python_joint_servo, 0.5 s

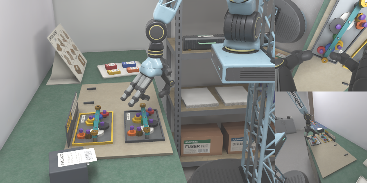R joints -61 25 -31 134 31 24 -28, 447 254 104, 4 1 -100, 84 53 4, 43, tips 0 -34 158, 30 122 160, 0 32 160, -30 124 157. Torso joints 521. Base. Camera 407 1512 639, 8 -92 -37, -100 -7 -3
arm.servo_j([-1.068, 0.443, -0.546, 2.346, 0.547, 0.424, -0.496])
arm.gripper.move(0.043)
arm.move_thumb(0.000, -0.034, 0.158)
arm.move_index(0.030, 0.122, 0.160)
arm.move_middle(0.000, 0.032, 0.160)
arm.move_ring(-0.030, 0.124, 0.157)
torso.move(0.521)
base.move(0.000, 0.000, 0.000)

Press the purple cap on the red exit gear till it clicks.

arm.servo_j([-1.183, 0.360, -0.491, 2.339, 0.351, 0.499, -0.712])
arm.gripper.move(0.042)
arm.move_index(0.030, 0.124, 0.157)
arm.move_ring(-0.030, 0.125, 0.157)
